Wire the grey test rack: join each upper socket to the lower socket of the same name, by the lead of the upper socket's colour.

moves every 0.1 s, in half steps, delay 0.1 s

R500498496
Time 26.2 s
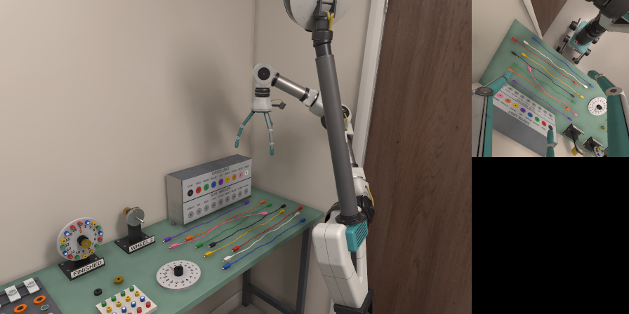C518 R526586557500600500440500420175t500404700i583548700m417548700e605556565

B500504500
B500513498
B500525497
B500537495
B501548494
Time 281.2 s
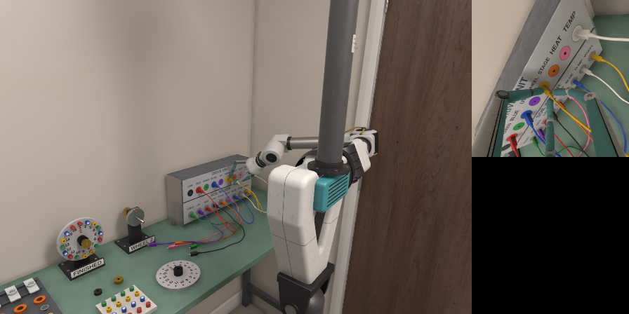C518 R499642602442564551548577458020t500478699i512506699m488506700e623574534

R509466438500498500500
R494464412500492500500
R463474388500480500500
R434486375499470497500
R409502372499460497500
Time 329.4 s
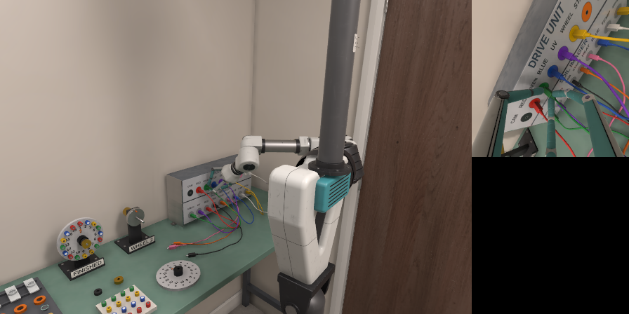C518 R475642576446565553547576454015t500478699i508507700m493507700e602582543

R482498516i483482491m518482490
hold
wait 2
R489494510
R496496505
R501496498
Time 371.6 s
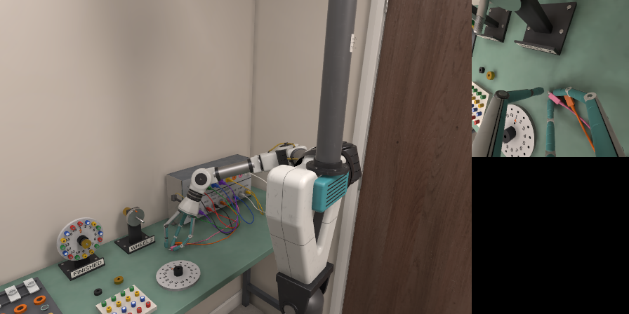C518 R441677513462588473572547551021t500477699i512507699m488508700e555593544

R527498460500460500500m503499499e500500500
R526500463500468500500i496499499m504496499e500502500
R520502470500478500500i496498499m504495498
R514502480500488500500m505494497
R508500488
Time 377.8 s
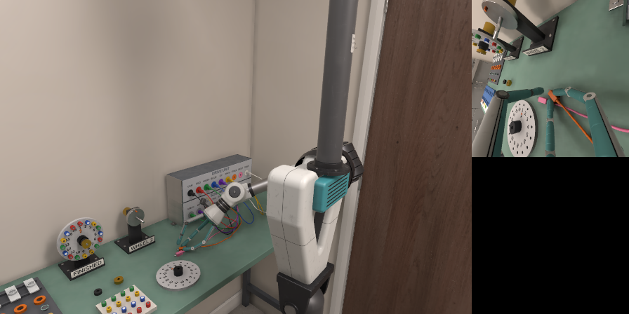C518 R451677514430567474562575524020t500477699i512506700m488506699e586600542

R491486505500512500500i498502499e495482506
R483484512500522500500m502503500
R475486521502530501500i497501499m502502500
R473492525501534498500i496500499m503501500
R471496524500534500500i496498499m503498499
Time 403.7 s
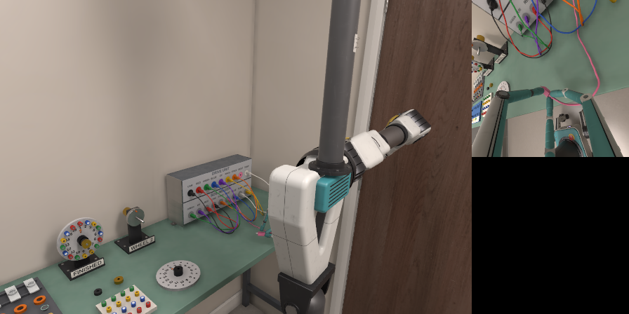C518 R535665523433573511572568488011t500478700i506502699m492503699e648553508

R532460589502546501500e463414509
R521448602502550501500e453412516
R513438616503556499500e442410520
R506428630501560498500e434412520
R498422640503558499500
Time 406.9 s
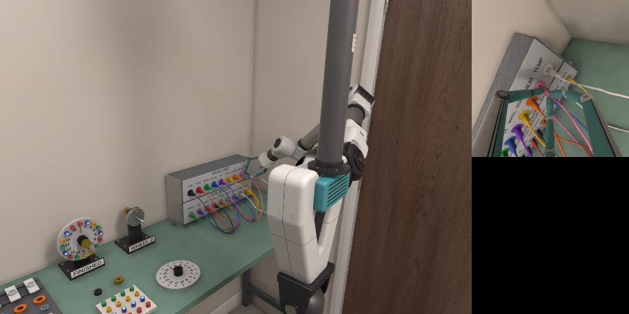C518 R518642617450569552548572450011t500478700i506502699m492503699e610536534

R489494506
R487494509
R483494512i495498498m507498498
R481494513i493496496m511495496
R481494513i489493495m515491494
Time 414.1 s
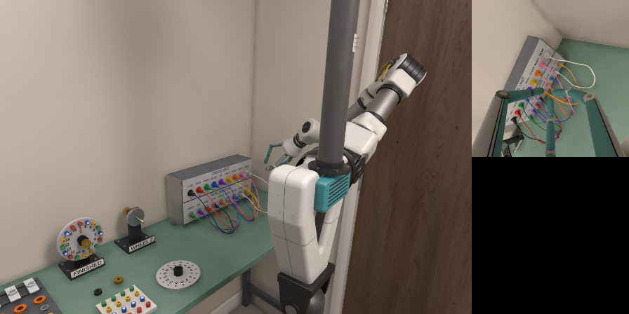C518 R539616582450569552548573451019t500478700i511506699m489507700e631509499

hold
hold
hold
hold
hold
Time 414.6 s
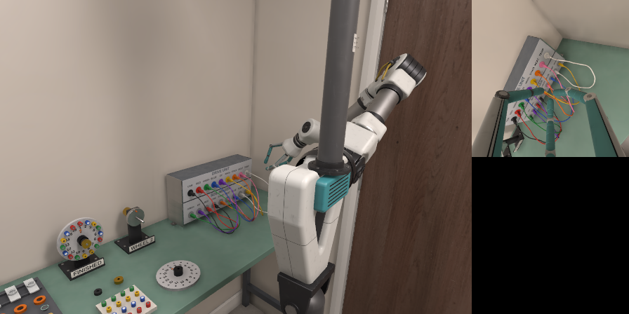C518 R539616582450569552548573451019t500478700i511506699m489507700e631509499

done
